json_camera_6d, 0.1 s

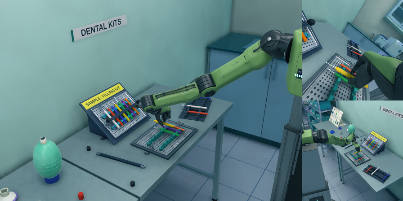R 64 116 1600, 15 82 55, 58 -53 62, 1, tips 15 35 124, 17 57 126, 6 45 62, -10 43 55. Base. Camera 917, -4 -89 -45
{"arm": {"position": [0.064, 0.116, 1.600], "rotation": [-0.802, -0.221, 0.554, 0.577, -0.527, 0.624], "gripper": 0.001, "thumb": [0.015, 0.035, 0.124], "index": [0.017, 0.057, 0.126], "middle": [0.006, 0.045, 0.062], "ring": [-0.010, 0.043, 0.055]}, "base": [0.000, 0.000, 0.000]}

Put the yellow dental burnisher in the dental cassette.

{"arm": {"position": [0.062, 0.118, 1.598], "rotation": [-0.803, -0.220, 0.554, 0.576, -0.527, 0.625], "gripper": 0.000, "thumb": [0.017, 0.047, 0.120], "index": [0.018, 0.046, 0.122], "middle": [0.006, 0.045, 0.062], "ring": [-0.010, 0.042, 0.056]}, "base": [0.000, 0.000, 0.000]}
